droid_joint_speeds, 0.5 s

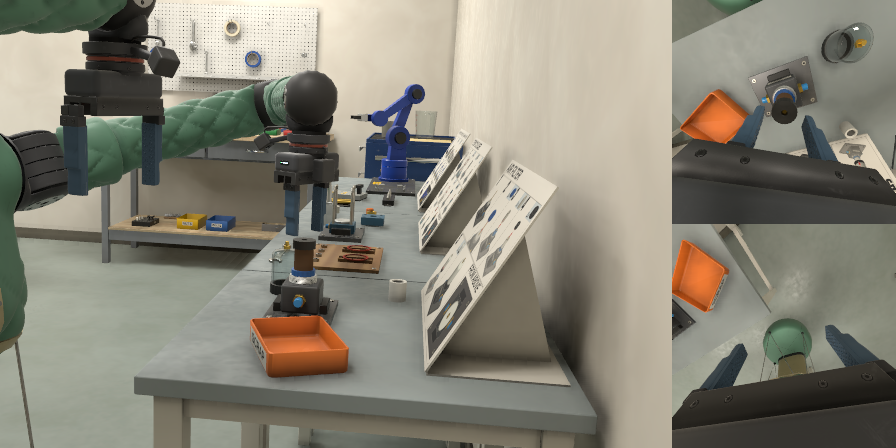R joints 120 49 -89 126 -61 97 -95, 541 -145 1060, 0 0 -100, -10 -100 0, 110. L joints 117 58 -102 122 107 -91 -136, 623 252 952, 0 0 -100, 33 94 0, 53. Torso joints 454. Camera 1039 -846 1166, -31 93 -17, 95 32 5

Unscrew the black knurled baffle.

[0.00, 0.00, 0.00, 0.00, 0.00, 0.00, 0.00, 0.00, -0.05, 0.01, -0.02, 0.02, -0.06, 0.04, 0.12, 0.55, 0.000]
